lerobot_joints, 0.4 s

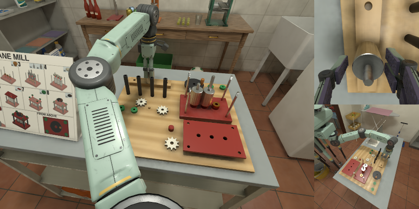R joints -21 105 88 55 79 100 72, 874 -86 93, 0 0 -100, -96 29 0, 60. Torso joints 581. Base. Head -10 45. Camera 237 -14 493, 70 -12 -70, -17 -99 0
{"j1.pos": -20.7, "j2.pos": 104.6, "j3.pos": 88.3, "j4.pos": 54.8, "j5.pos": 79.0, "j6.pos": 99.6, "j7.pos": 71.8, "grip.pos": 50, "t1.pos": 580.7, "forward.pos": 0.0, "left.pos": 0.0, "turn_left.pos": 0.0, "pan.pos": -9.6, "tilt.pos": 44.7}

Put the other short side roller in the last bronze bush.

{"j1.pos": -20.7, "j2.pos": 104.6, "j3.pos": 88.3, "j4.pos": 54.9, "j5.pos": 79.1, "j6.pos": 99.5, "j7.pos": 71.8, "grip.pos": 27, "t1.pos": 580.7, "forward.pos": -0.1, "left.pos": 0.2, "turn_left.pos": 0.0, "pan.pos": -9.6, "tilt.pos": 44.7}
